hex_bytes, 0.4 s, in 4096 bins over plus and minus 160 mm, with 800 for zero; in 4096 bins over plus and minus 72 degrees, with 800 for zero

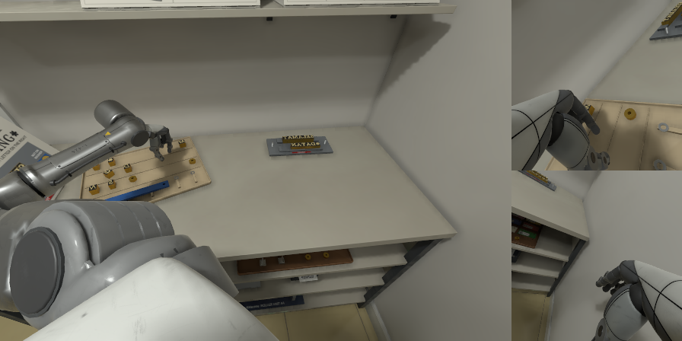R 533 462 -70, 0 100 0, 42 0 91, 104, tips 9 -10 133, 25 112 135, 6 113 135, -11 113 131. L -332 499 624, 1 100 1, -26 1 -96, 18, tips 15 -27 134, 16 -75 136, 7 -47 79, -11 -43 71. Base. Head 50 43. Camera 1374, 0 68 73, 100 0 0

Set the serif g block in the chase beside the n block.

8008008008008008000008008008008008008008008008008008008002EAAB78007FB800889D40800800800800800800800800800800800800800800800800800
